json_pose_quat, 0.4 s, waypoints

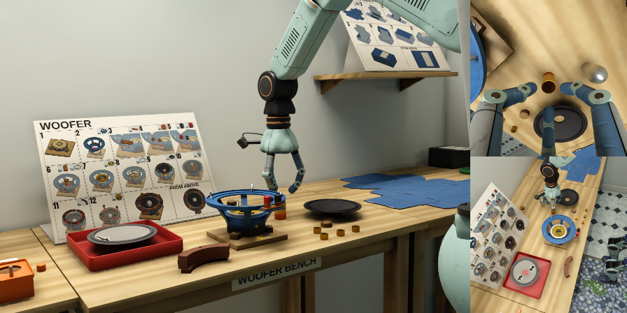R 543 -13 79, 0 0 -100, 31 -95 0, 41, tips 0 -28 147, 24 14 147, -25 14 147. Base. Camera -349 746 321, 81 -57 -14, -58 -82 -3
{"arm": {"position": [0.543, -0.013, 0.079], "rotation": [0.002, 0.988, 0.156, -0.001], "gripper": 0.041, "thumb": [0.000, -0.028, 0.147], "index": [0.024, 0.014, 0.147], "middle": [-0.025, 0.014, 0.147]}, "base": [0.000, 0.000, 0.000]}

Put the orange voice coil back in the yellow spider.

{"arm": {"position": [0.543, -0.013, 0.071], "rotation": [0.003, 0.988, 0.157, 0.000], "gripper": 0.039, "thumb": [0.000, -0.027, 0.147], "index": [0.023, 0.013, 0.147], "middle": [-0.023, 0.013, 0.147]}}
